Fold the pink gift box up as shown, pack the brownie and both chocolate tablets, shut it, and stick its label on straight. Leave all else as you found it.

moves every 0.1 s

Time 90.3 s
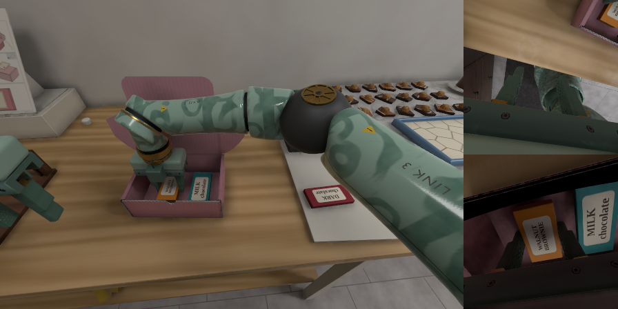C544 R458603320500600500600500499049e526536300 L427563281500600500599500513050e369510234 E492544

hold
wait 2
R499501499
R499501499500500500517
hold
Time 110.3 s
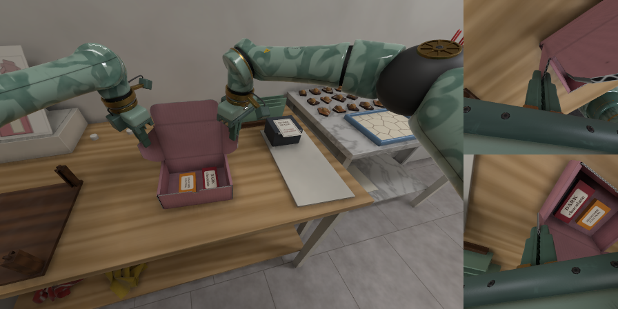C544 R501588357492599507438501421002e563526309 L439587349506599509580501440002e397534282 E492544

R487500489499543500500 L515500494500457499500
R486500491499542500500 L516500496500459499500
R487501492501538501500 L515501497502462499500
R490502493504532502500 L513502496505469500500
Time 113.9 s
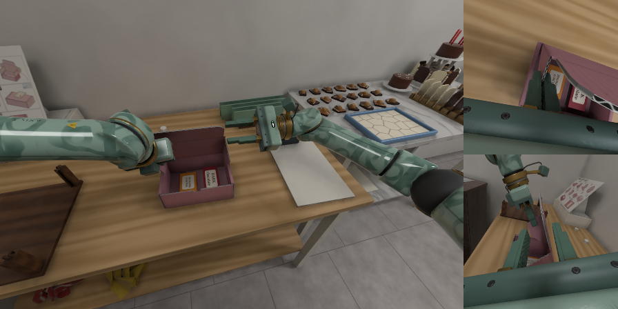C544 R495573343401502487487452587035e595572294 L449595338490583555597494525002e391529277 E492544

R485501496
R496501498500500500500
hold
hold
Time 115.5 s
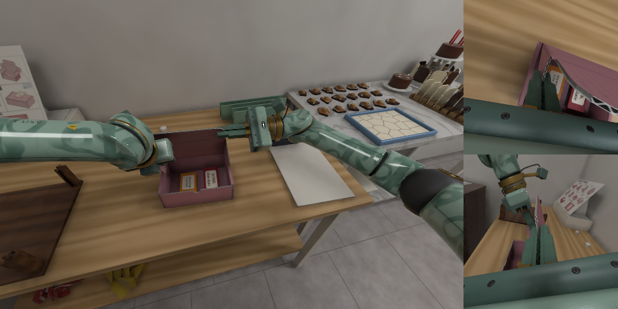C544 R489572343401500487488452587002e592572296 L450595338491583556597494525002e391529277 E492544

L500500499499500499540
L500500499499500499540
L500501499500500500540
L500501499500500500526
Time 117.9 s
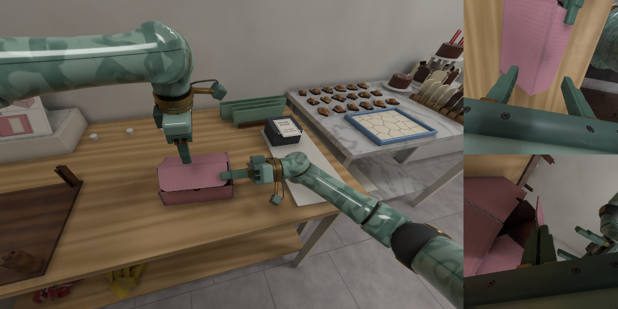C544 R491599329401500487510435424002e591594279 L473576331497599513514513402066e414521288 E492544

R501490491459500494500 L536531502504501500500
R501490493463500495500 L521534502
R500492495474500496500 L509527501
R500496497488500498500 L502513499501499499500
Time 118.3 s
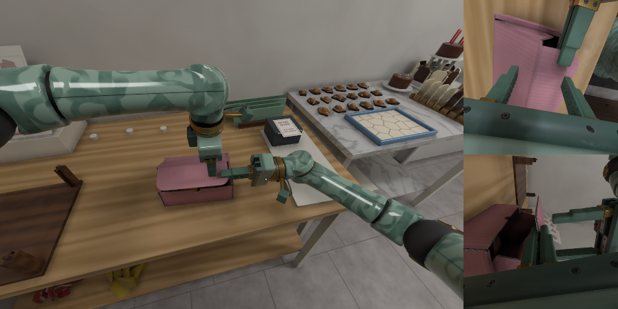C544 R492594326401500487503403475002e595591279 L487589332497599516512517402066e423528292 E492544

hold
L499501499
hold
R499501499500499500528
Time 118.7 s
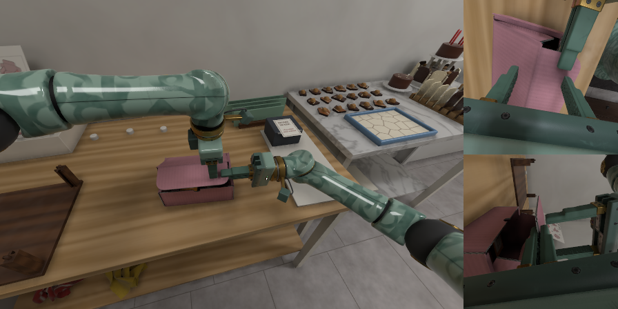C544 R492594326401500487503403478002e596591280 L487590332498599517513517402066e423529292 E492544

L500500499
hold
R500500499501500500500
R506500500
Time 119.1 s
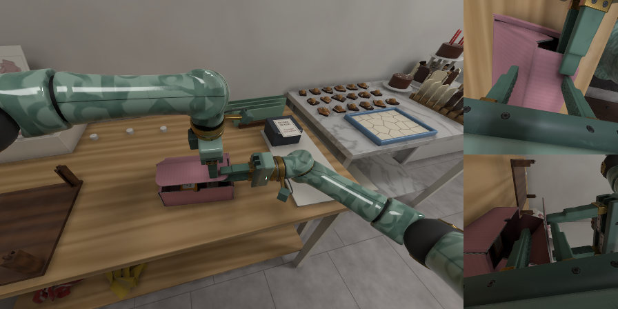C544 R492594326401500487503403478030e595591280 L487590332498599517513517402066e423529292 E492544

R516500501
R523501501
R525501501
R519504504510499500500
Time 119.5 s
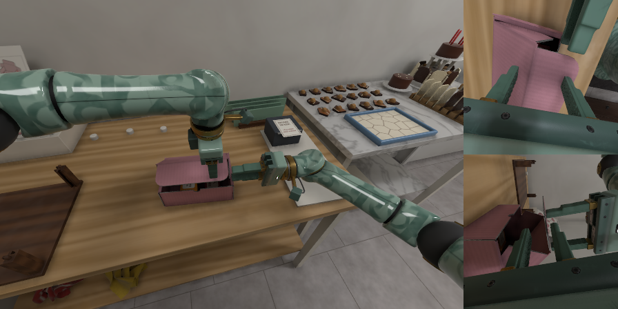C544 R500594327401500487503403477030e601589277 L487590332498599517513517402066e423529292 E492544

R508509509527498501500
R501512512539497501500
R499514512543496500500
R499514512543497500500
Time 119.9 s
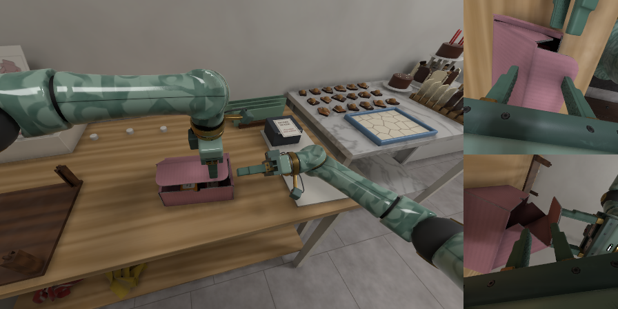C544 R503598332401507484505426433030e598589280 L487590332498599517513517402066e423529292 E492544

R499514512543497501500
R499514513543497501500
R498514513542497500500
R493513509533497500500
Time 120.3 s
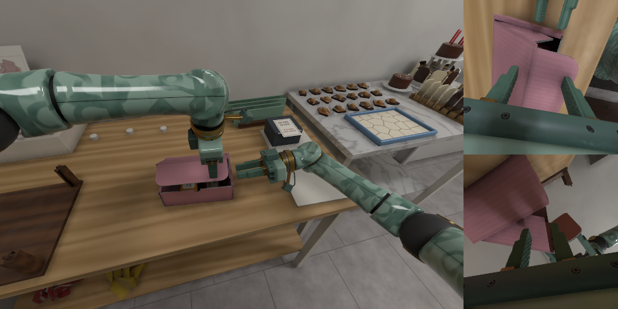C544 R502604337402514487509474404030e593590282 L487590332498599517513517402066e423529292 E492544

R486510503519498500500
R487510500509500500500
R494511499
R500510499
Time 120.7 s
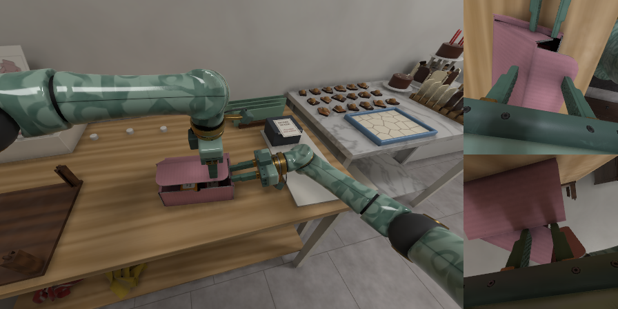C544 R498608339402517489511501401030e590592283 L487590332498599517513517402066e423529292 E492544

hold
hold
hold
L500505500500501500500
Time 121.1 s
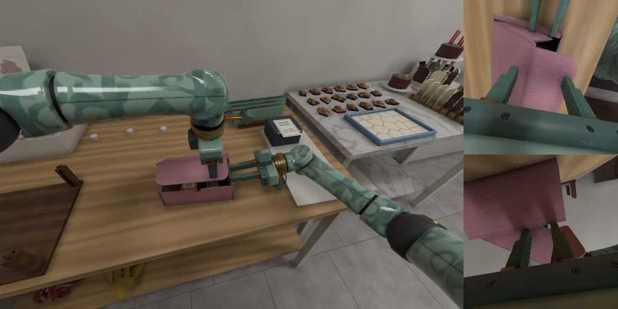C544 R498608339402516489511501401030e589592283 L487590332498599517513517402066e423529292 E492544

L500508501501502500500
L500511502502502500500
L500512504504501501500
L499513506506500501500
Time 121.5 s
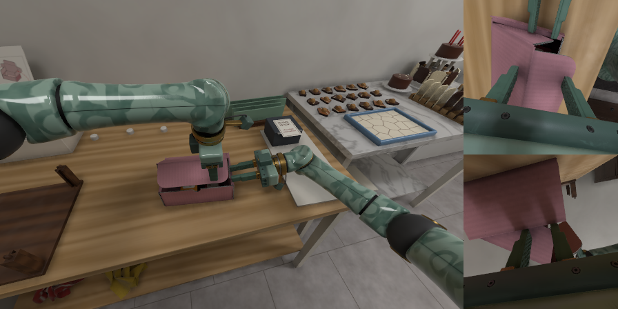C544 R498608339402515489511501401030e589592283 L487594333498598520511520403066e423532293 E492544

L499512508507500501500
L498511510506500501500
L498510512504500501500
L498509513
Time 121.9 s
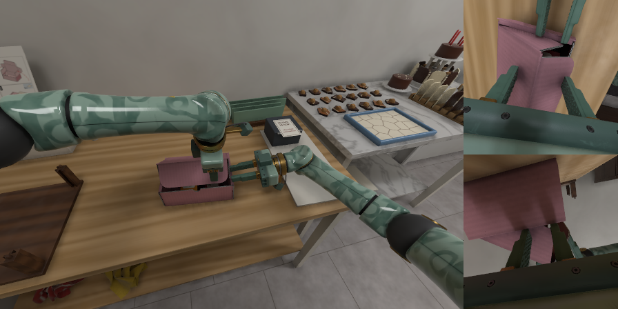C544 R498608340402516489511501401030e589592284 L487598337497596528511528405067e423535293 E492544

L498507514500500500500
L498506513497500499500
L498506511495500499500
L498505507
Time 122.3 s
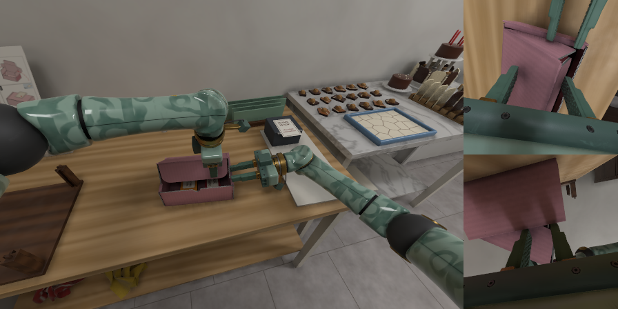C544 R498608339402516489511501401030e589592284 L487600342497597524511524404066e425538294 E492544

L499503503499500500500
hold
hold
L500508498497500500500
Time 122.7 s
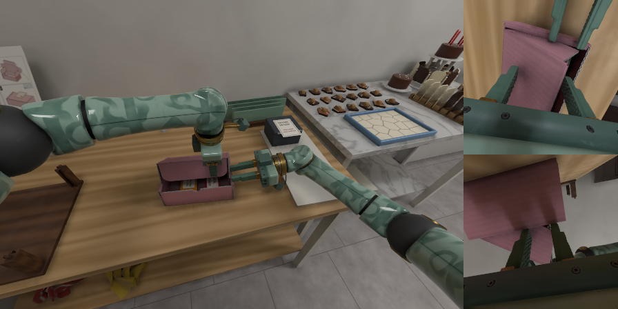C544 R498608339402516489511501401030e589592284 L486601343498598522511522403066e426538294 E492544

L500514495493500499500
L500514493494500499500
L501511489496500500500
L501509484493500499500
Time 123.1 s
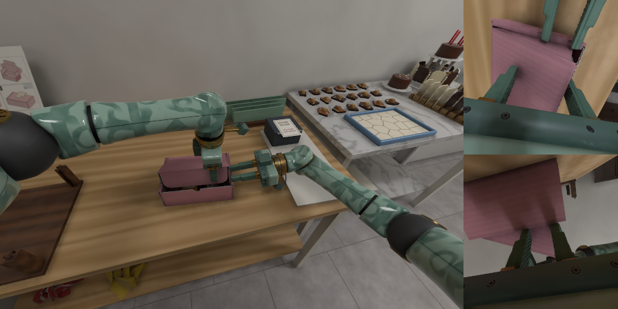C544 R498608339402515489511501401030e589592283 L487605340498599515511515402069e426540294 E492544

R502505499 L502507480489500498500
R511492500 L502507483489500499500
R520477502 L502510489491500499500
R523466501 L501512494493500499500
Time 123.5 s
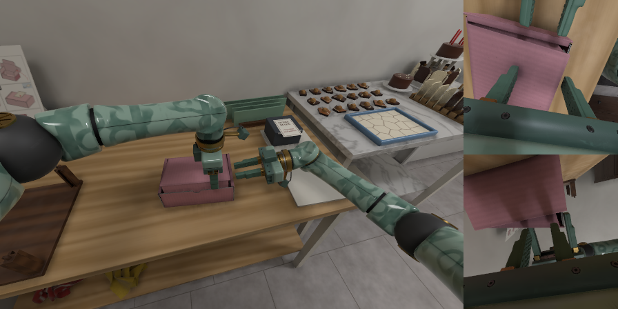C544 R501605339402517489511500401030e594589283 L487607335500600503511503401066e427542293 E492544

R521466497 L501512495494500499500
R517472496 L500511496
R513478497 L500509497497500500500
R507488498 L500507498
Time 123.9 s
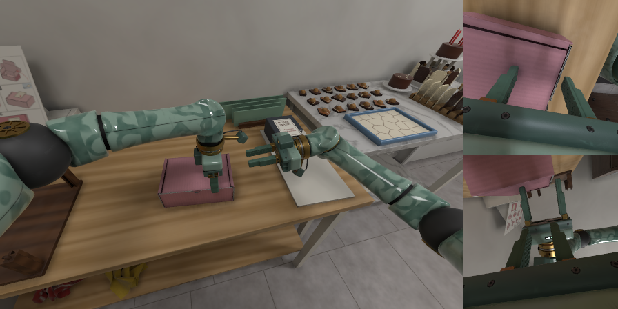C544 R510592339402518490511500401030e601584282 L487611334501600497511497401066e429545294 E492544

R501497499
hold
hold
hold
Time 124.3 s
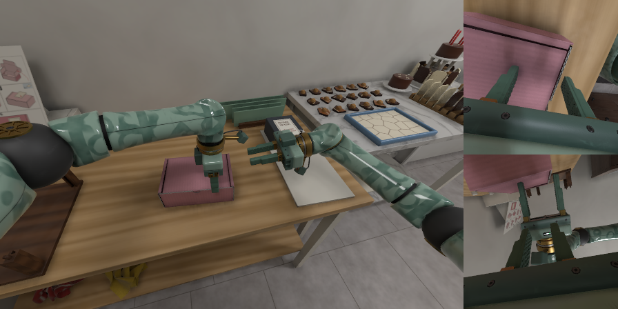C544 R511590339402518489511500401030e601584282 L487611334500600496512496401066e429545294 E492544

hold
R509498508491509509500 L500491497
R518495516482518517500 L499477498
R523495518479521520500 L498469500500500499500
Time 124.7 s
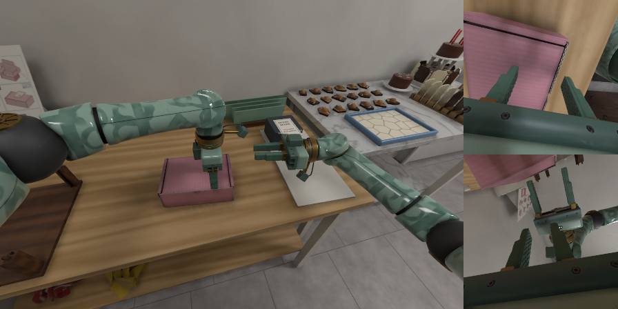C544 R515589342400505501499488401030e603587277 L487606334500600495511495401066e428542293 E492544

R523495519479522521500 L496468501502500499500
R524496521478522520500 L489472507505500499500
R526498523477522519500 L483478513509500499500
R528499524477523519500 L479484517511500498500
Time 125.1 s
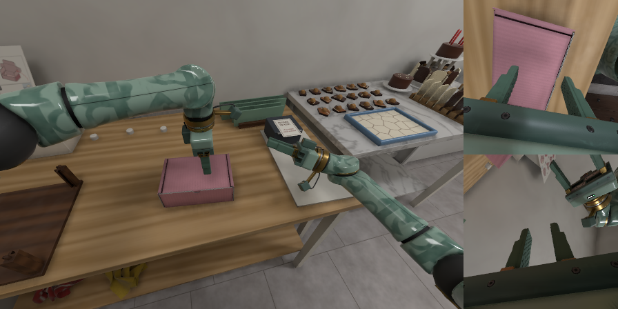C544 R527587353410480540475448418030e603596265 L482593338502600506511505401066e423535292 E492544

R530499523477523519500 L476487518512500497500
R531501522476523518500 L477490516512500497500
R531503522475523517500 L480493515511500498500
R530505522475522515500 L484495513509500499500
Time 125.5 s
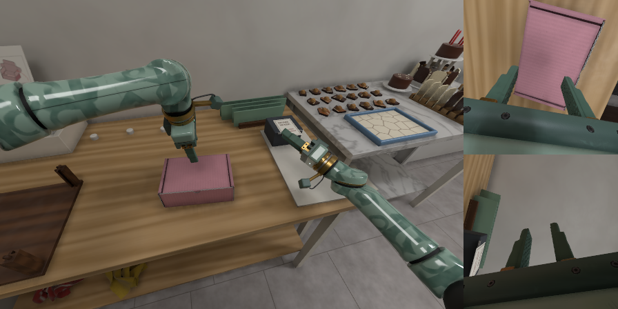C544 R541587364435481574471417453030e604600256 L473589346506597522512521403066e413535290 E492544

R529507521474522514500 L487496510507500499500
R527509518473522512500 L492498505504500499500e493497497
R526512516472522510500e524468518
R525515514471521509500e517469522
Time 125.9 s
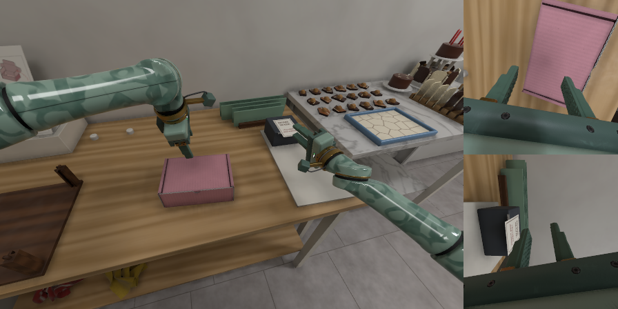C544 R551590371461503592478403493030e613591259 L470588348507596527512526404066e409534288 E492544

R523516511471519508500
R519514508475517507500
R514512506480513505500
R508507503488507503500
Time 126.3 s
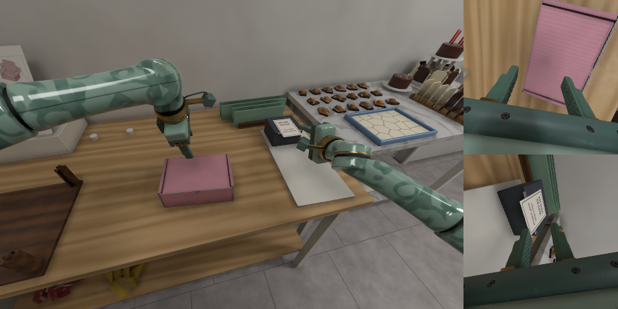C544 R560597375483536592493407535030e615582267 L470588348507596527512526404066e409534288 E492544

hold
hold
hold
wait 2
L499501500
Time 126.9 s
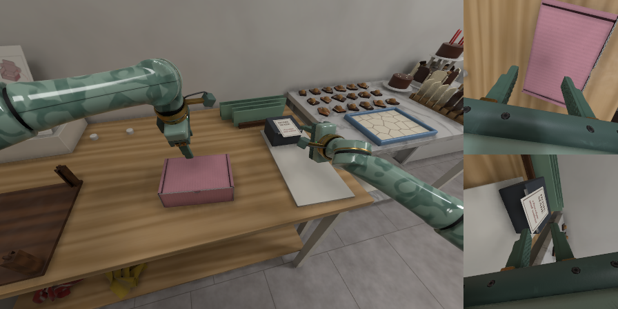C544 R560597375483537591493407537030e615582268 L470588348507596527512526404066e409534288 E492544

R499500499 L499501500
hold
hold
hold
R498508504508500501500
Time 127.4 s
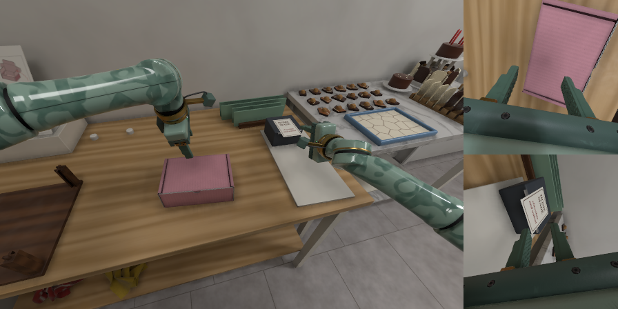C544 R560597375483537591493407537030e615582268 L470588349507596527512526404066e409534288 E492544

R497516509516500503500
R496521510519500504500
R496520511519500503500
R496518515516500502500
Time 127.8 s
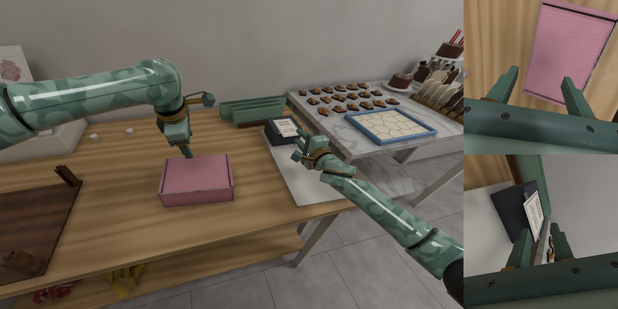C544 R559604381482512598498401512030e603598262 L470588349507596527512526404066e409534288 E492544

R495514519512500502500
R494510518507500502500
R495506515503500501500
R498502508
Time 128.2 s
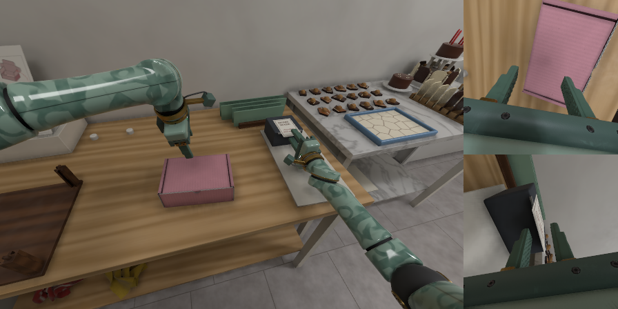C544 R557608389481500598500400500030e587606264 L470588349507596527512526404066e409534288 E492544

R499501502
hold
R500500499
hold
hold
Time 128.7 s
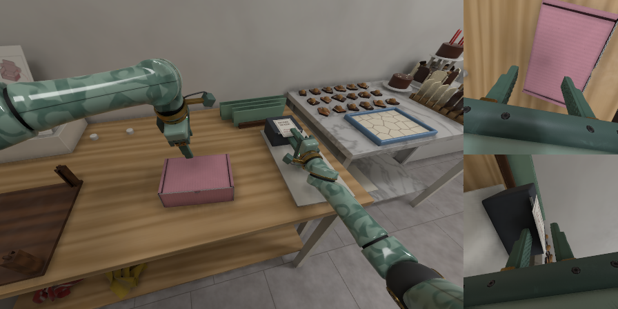C544 R557608389481500598500400500030e586606265 L470588349507596527512526404066e409534288 E492544

R501500499
hold
hold
hold
R500500499501500500470 L500501499500500500460
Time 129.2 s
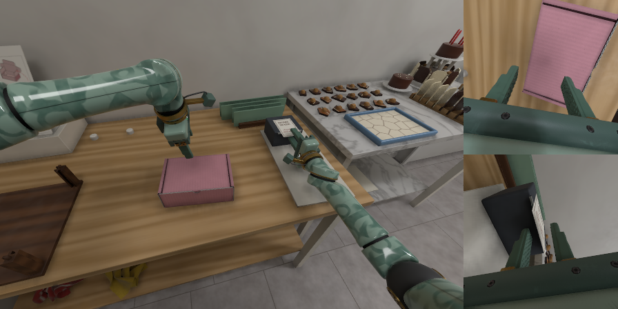C544 R557608389481500598500400500030e587606265 L470588349507596527512526404066e409534288 E492544

L500501499500500500460
R500501499500500500500 L499500499500500500460
hold
L500500499500500500460
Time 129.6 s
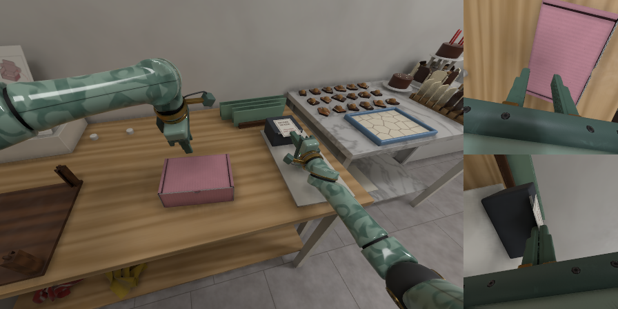C544 R557608389481500598500400500000e586606265 L470588349507596527512526404025e409534288 E492544

L500501499500500500476
hold
hold
R501486496
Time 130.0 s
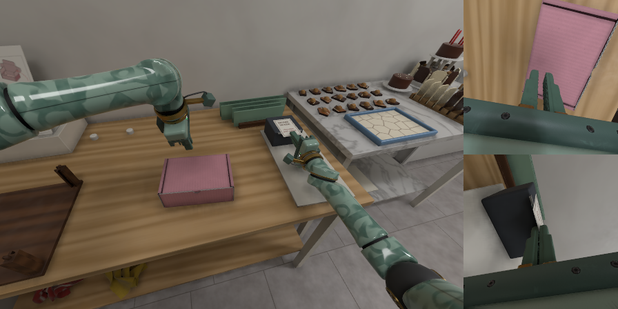C544 R557608389481500598500400500000e586606265 L470588349507596527512526404009e409534288 E492544

R502462489
R495453478
R480462468
R465477464500501500500
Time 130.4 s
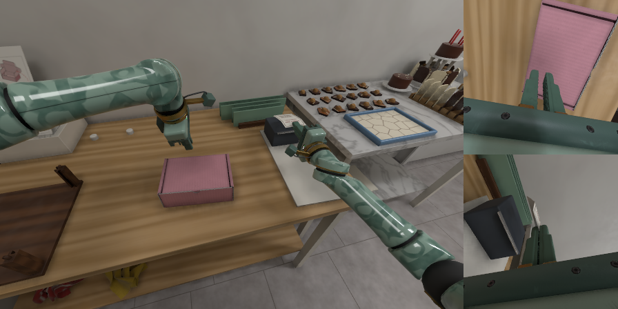C544 R554592381482500598500400500000e599600264 L470588349507596527512526404009e409534288 E492544

R453490466
R447497468500501500500
R446499468501501500500
R446499467501501500500
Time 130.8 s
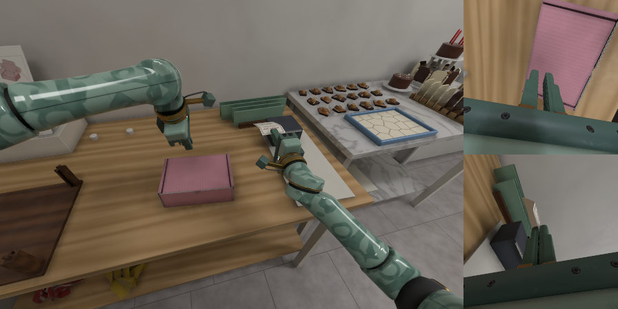C544 R533589367484500599500400500000e588608259 L470588349507596526512525404009e409534288 E492544

R446500467500502500500 L500500498
R446501468
R446502468501501500500
R447503468501501500500
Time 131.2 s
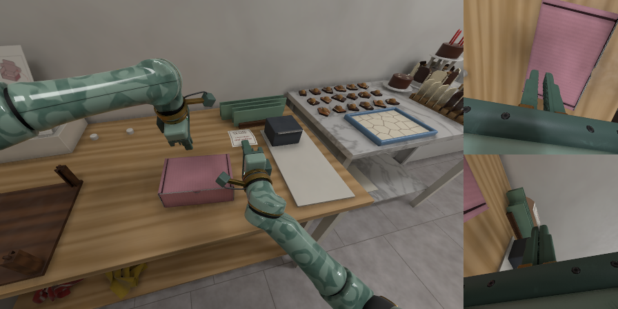C544 R509589353486500599500400500000e567616253 L470588349507596527512526404009e409534288 E492544

R447504468500501500500e455505485
R448509468500501500500e459502485
R450518470500501500500e464500484
R459525475500501500500e472499486
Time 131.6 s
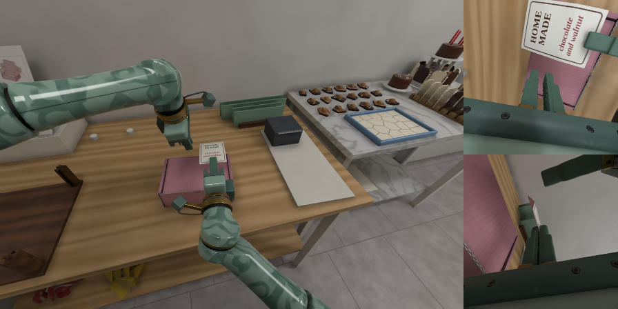C544 R486593340488500599500400500000e549617246 L470588349507596527512526404009e409534288 E492544

R471529482
R483525489
R494513495
hold
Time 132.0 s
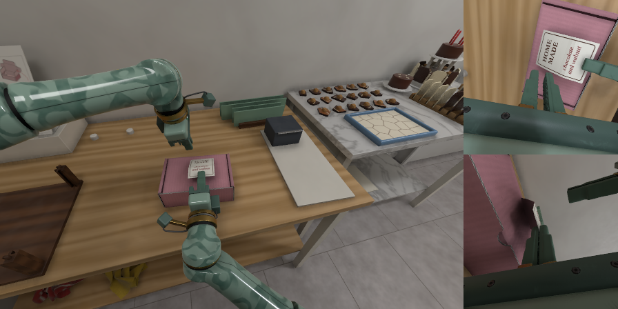C544 R478602335489500599500400500000e544617242 L470588349507596527512526404009e409534288 E492544

hold
hold
hold
R504499500500501500500 L506512504494500502500
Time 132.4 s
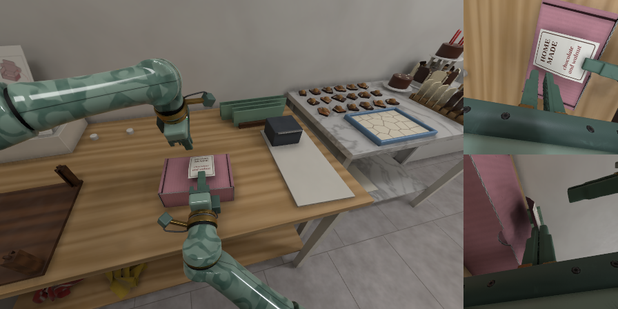C544 R478602335489500599500400500000e545617243 L470589349507596526512525404009e409534288 E492544

R506498500 L513524508487500504500
R506502500498501500500 L516530510484500504500
R503506500496500500500e501500503 L514529509486500504500
R500508499496500499500e501500504 L510530505489501503500
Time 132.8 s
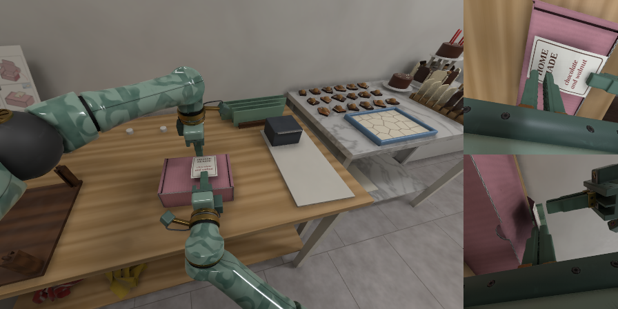C544 R479603335490503599500400503000e545617242 L476600353502600505511505401009e428540293 E492544

R499509498496500499500e499500501 L506530503491501501500
R500507499 L502526501494500500500
L501520500497500500500
R500501499 L500511499
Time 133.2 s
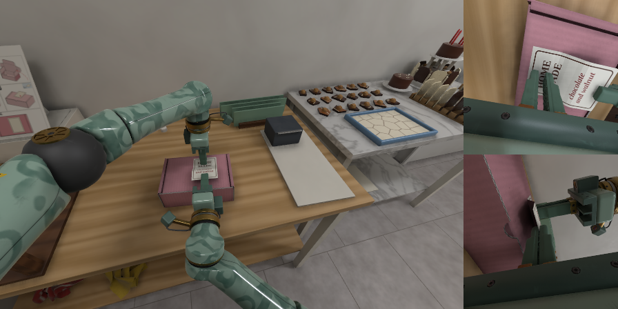C544 R480605335490507599499400507000e545617242 L478611354501600495510495401009e440548294 E492544

hold
hold
hold
L499505499
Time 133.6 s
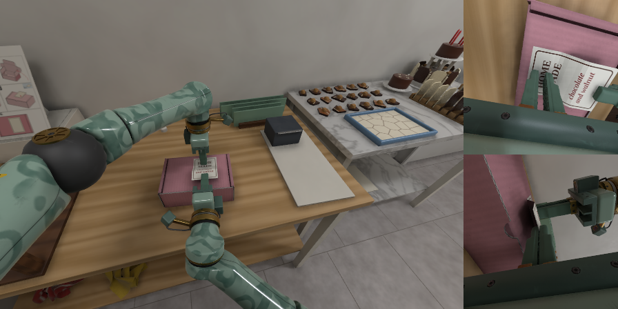C544 R480605336490507599499400507000e545617243 L478611354501600495510495401009e440548294 E492544

L499506499
hold
hold
hold
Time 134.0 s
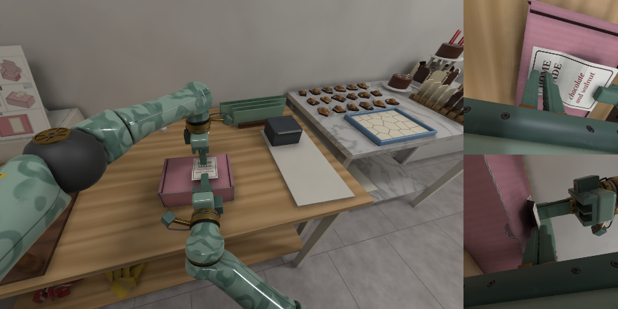C544 R480605336490507599499400507000e545617243 L478611354501600495510495401008e440548294 E492544

hold
L499505499501500501500
L499505499504500501500
L499505499506500501500
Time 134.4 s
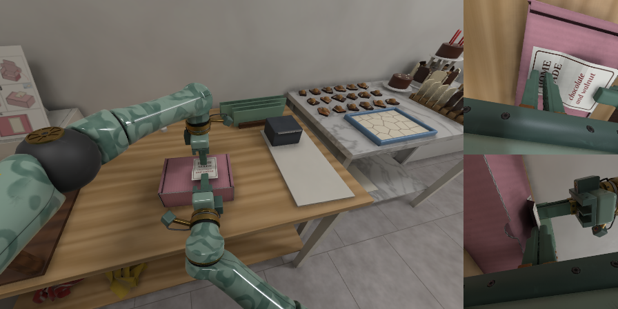C544 R480605336490507599499400507000e545617243 L478611354500600498510498401008e438548294 E492544

L499504499508500501500
L500504499507500501500
hold
hold
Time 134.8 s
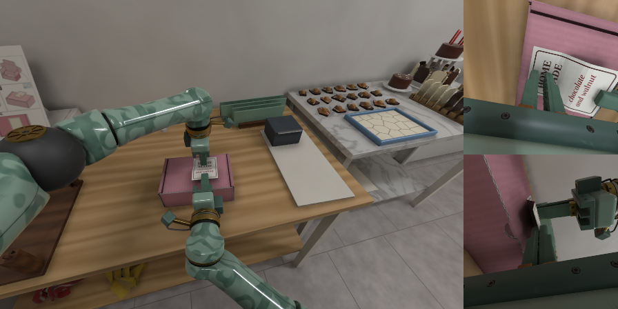C544 R480605336490507599499400507000e545617243 L478611354499600506510507401009e433547294 E492544

hold
R500501499500500500500
hold
hold
hold
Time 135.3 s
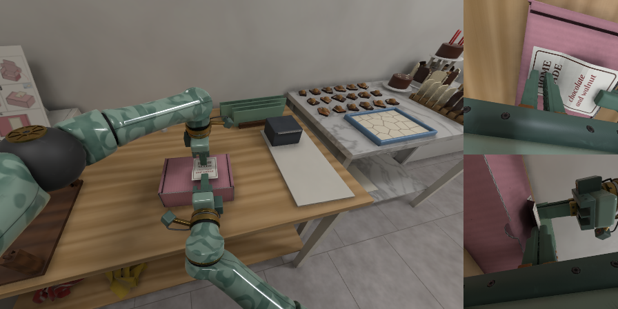C544 R480605336490508599499400508000e545617243 L478611354499600506510506401009e433547294 E492544

R500500500500500500510
hold
hold
L500505498
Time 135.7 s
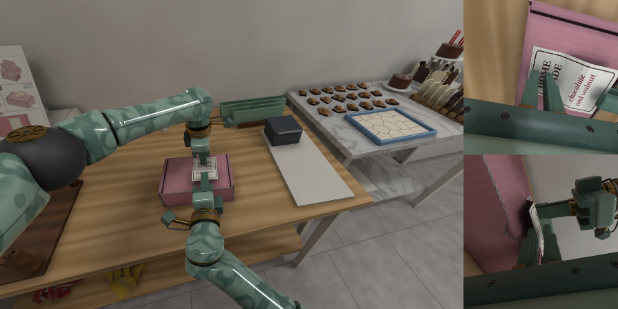C544 R480605336490508599499400508010e545617243 L478611354499600507510507401009e433547294 E492544

R500501499 L500506498
R500501499501500500500e503500506
Re508499513
R501501498e509499515
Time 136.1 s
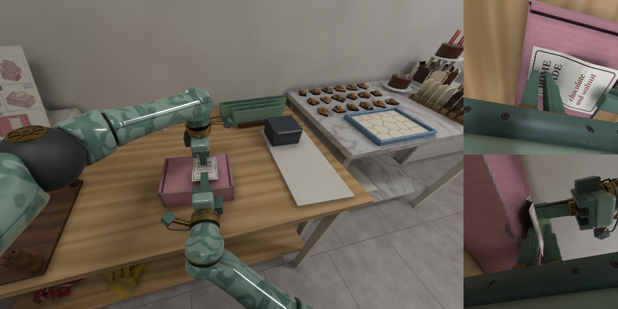C544 R480605336490507599499400507010e547617245 L478611354499600507510507401009e433547294 E492544

R501500486e507501501
R502500475498500499500e504503486
R500508473492500499500e498503479
R497518479487500499500
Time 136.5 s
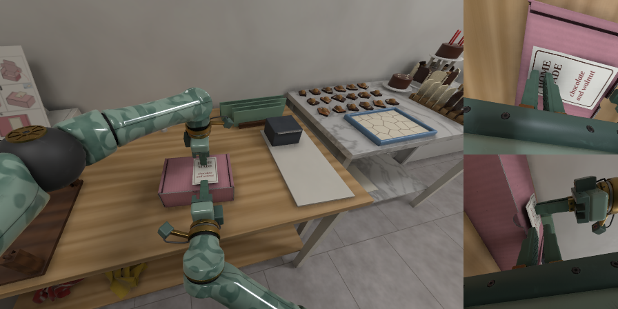C544 R480605328490510599499400510010e548618241 L478611354499600507510507401009e433547294 E492544

R496520492491500499500
R498516504
R500509506499500500500
hold
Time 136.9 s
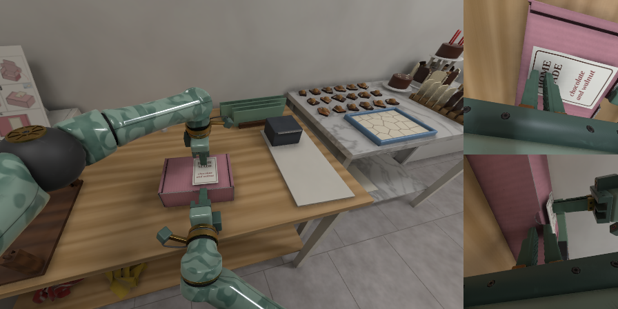C544 R479612326490520597498402520010e547618239 L478611354499600507510507401009e433547294 E492544

hold
L500505498
L501505493
L502505488
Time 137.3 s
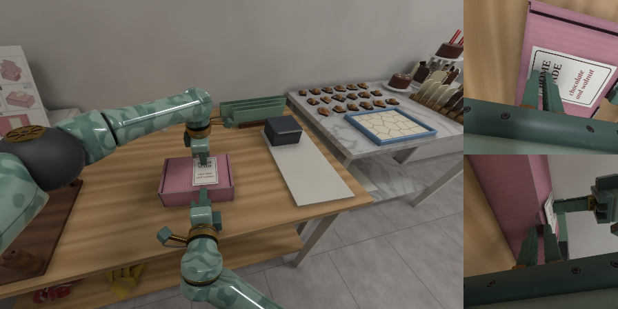C544 R479612326490521597498402521010e547618239 L478611354499600507510507401006e432547294 E492544

L503505482
L503505480
L502506480
L502506480499500500500
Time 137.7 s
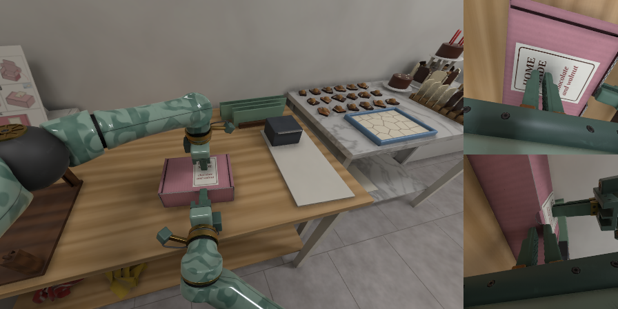C544 R479612326490521597498402521010e547618239 L479611347499600508510508401007e427546293 E492544

L502505480
L502505480
L502505480
L502505480
